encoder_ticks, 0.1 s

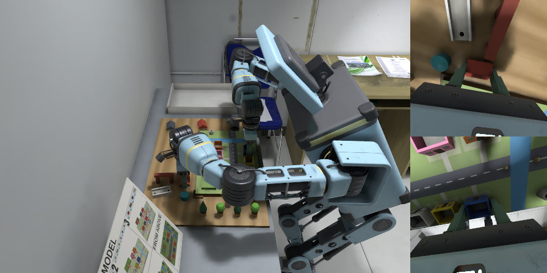R joints 137 33 -102 135 -84 79 -79, 338 -103 49, 1 0 -100, 1 -100 0, 53. L joints 123 15 -93 72 92 -88 63, 595 64 32, 0 0 -100, 9 -100 0, 51. Torso joints 333. Base. Camera 473 1008 952, 3 -80 -60, -100 -3 -1
3604,2418,892,3589,1090,2941,1147,53,3450,2213,992,2873,3091,1045,2768,51,333,0,0,2048

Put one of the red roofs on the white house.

3604,2417,892,3588,1090,2942,1147,58,3482,2217,997,2886,3116,1025,2777,46,333,0,0,2048
